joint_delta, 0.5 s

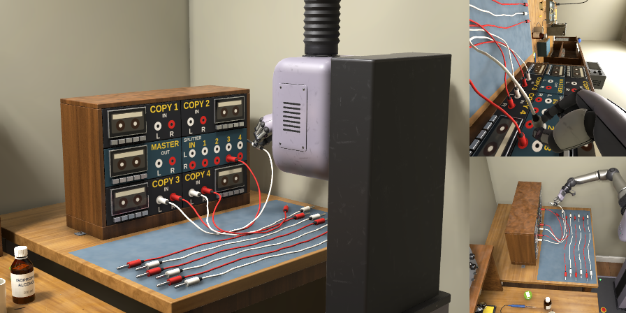R joints 121 80 41 87 -15 -42 -135, 536 -335 998, 68 8 -73, 9 98 19, 2, tips 12 30 104, 14 50 105, 6 38 53, -9 37 46. Torso joints 818. Base. Camera -802 1023 1334, 71 -68 -19, -69 -73 0

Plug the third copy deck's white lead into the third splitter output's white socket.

R346383586361638433382498t504510497i501491497m500500500r500500500 B500500500
